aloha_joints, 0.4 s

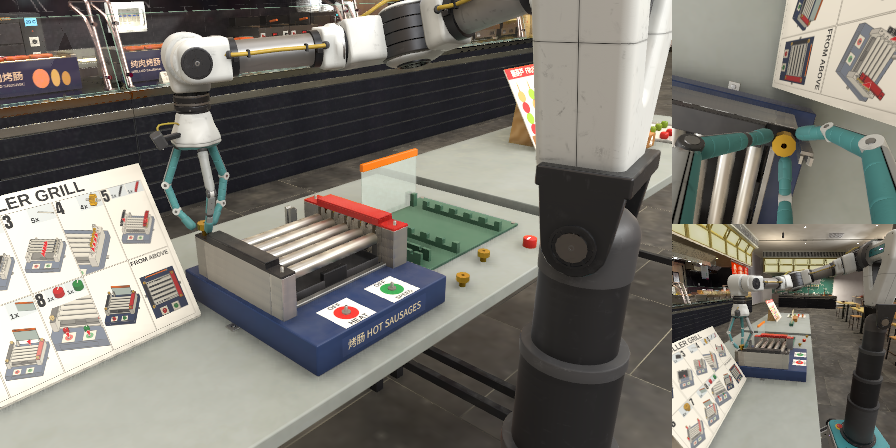R joints 71 12 -82 72 71 -87 84, 654 2 939, 0 0 -100, 91 -42 0, 30, tips 0 -20 199, 20 10 199, -17 12 199. Torso joints 489. Base. Camera -140 641 1326, 57 -73 -37, -80 -61 -2
[1.238, 0.208, -1.434, 1.250, 1.237, -1.526, 1.458, 0.17, 0.000, -0.020, 0.199, 0.020, 0.010, 0.199, -0.017, 0.012, 0.199, 0.489, 0.000, 0.000, 0.000]

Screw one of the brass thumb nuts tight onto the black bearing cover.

[1.237, 0.208, -1.434, 1.250, 1.237, -1.525, 1.455, 0.13, 0.000, -0.016, 0.199, 0.015, 0.009, 0.199, -0.014, 0.008, 0.199, 0.489, 0.000, 0.000, 0.000]
